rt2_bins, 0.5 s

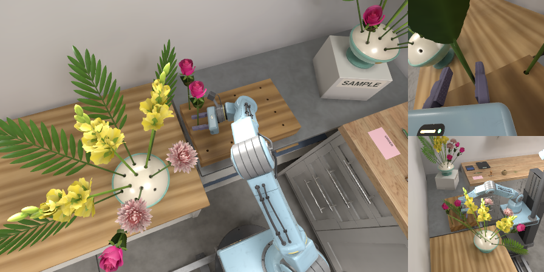R 667 134 939, 25 94 -25, 94 -29 -15, 41. Base. Camera 269 315 1793, 34 -20 -92, -36 -93 7

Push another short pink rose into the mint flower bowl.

0 128 128 128 128 128 128 229 128 128 128
